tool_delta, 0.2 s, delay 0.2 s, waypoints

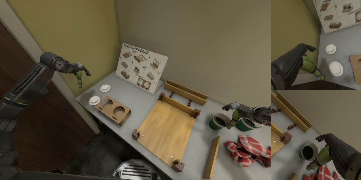R 496 489 251, 0 100 0, 43 0 90, 96, tips 15 -12 123, 24 106 124, 6 106 125, -10 40 66, -21 39 60. L -329 423 478, 0 100 0, -10 0 -99, 96, tips 15 11 123, 24 -105 125, 6 -106 125, -10 -40 66, -21 -39 60. Base. Camera 1412, 0 74 68, 100 0 0

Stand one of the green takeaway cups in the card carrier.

R503505529500500500483t500515502i500486501m500487500r500500500l500500500 L500500500501500501487t500489502i500510502m500510500r500500499l500500499 B500500500
